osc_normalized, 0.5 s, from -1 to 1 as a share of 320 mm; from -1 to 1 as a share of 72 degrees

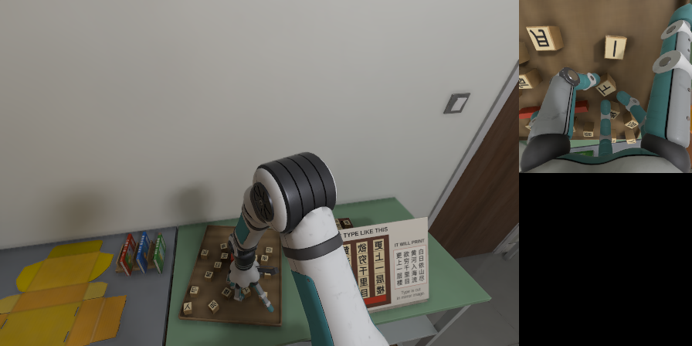R 489 125 46, 0 0 -100, -33 95 0, 39, tips 0 -28 146, 109 -35 133, 16 22 147, -16 22 147, -113 -37 129. Base. Camera 28 170 876, 80 -16 -58, -20 -98 0

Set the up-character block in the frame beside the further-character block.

[-0.001, 0.001, -0.029, 0.000, 0.000, 0.000, 0.66, 0.000, 0.018, 0.000, 0.000, 0.000, 0.000, -0.011, -0.014, 0.000, 0.012, -0.019, 0.000, 0.000, 0.000, 0.000, 0.000, 0.000, 0.000]
